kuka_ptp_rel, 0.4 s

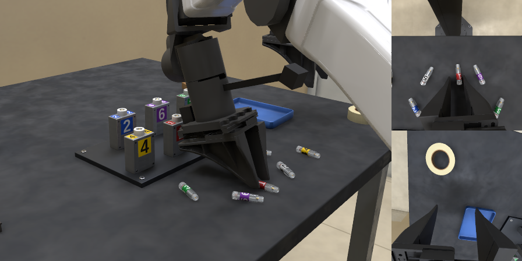R joints 0 26 95 58 90 0, 398 -302 79, 2 0 -100, 1 100 0, 75. L joints 35 65 47 84 79 32, 361 20 15, -33 1 -94, 3 100 0, 26. Camera 132 534 295, 50 -78 -36, -84 -55 2

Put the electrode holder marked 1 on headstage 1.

L: PTP_REL {A1 -0.46, A2 0.17, A3 0.23, A4 0.28, A5 -0.27, A6 -0.12}
L: GRIP(22.6)
